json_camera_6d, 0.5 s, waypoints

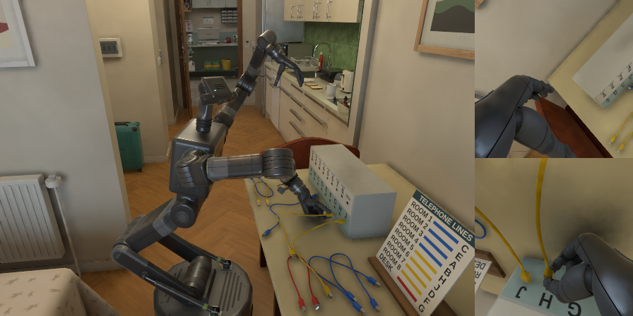R 355 219 1256, 83 24 -51, -3 92 39, 0, tips 16 36 124, 16 57 125, 6 45 63, -10 43 56, -22 42 51. L 238 -346 1500, 2 92 40, -99 -4 14, 96, tips 15 12 123, 21 -106 124, 4 -106 125, -13 -107 122, -28 -104 102. Base. Camera 1557, -2 -92 -40
{"right": {"position": [0.355, 0.219, 1.256], "rotation": [-0.564, 0.312, -0.764, -0.026, 0.919, 0.394], "gripper": 0.000, "thumb": [0.016, 0.036, 0.124], "index": [0.016, 0.057, 0.125], "middle": [0.006, 0.045, 0.063], "ring": [-0.010, 0.043, 0.056], "little": [-0.022, 0.042, 0.051]}, "left": {"position": [0.238, -0.346, 1.500], "rotation": [-0.145, 0.399, -0.905, -0.989, -0.044, 0.139], "gripper": 0.096, "thumb": [0.015, 0.012, 0.123], "index": [0.021, -0.106, 0.124], "middle": [0.004, -0.106, 0.125], "ring": [-0.013, -0.107, 0.122], "little": [-0.028, -0.104, 0.102]}, "base": [0.000, 0.000, 0.000]}

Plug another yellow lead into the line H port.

{"right": {"position": [0.355, 0.220, 1.254], "rotation": [-0.565, 0.312, -0.764, -0.026, 0.919, 0.394], "gripper": 0.000, "thumb": [0.020, 0.063, 0.112], "index": [0.022, 0.029, 0.111], "middle": [0.006, 0.045, 0.063], "ring": [-0.011, 0.044, 0.055], "little": [-0.021, 0.042, 0.051]}, "left": {"position": [0.238, -0.346, 1.500], "rotation": [-0.145, 0.400, -0.905, -0.989, -0.043, 0.140], "gripper": 0.096, "thumb": [0.015, 0.012, 0.123], "index": [0.021, -0.106, 0.124], "middle": [0.004, -0.106, 0.125], "ring": [-0.013, -0.107, 0.122], "little": [-0.028, -0.104, 0.102]}, "base": [0.000, 0.000, 0.000]}
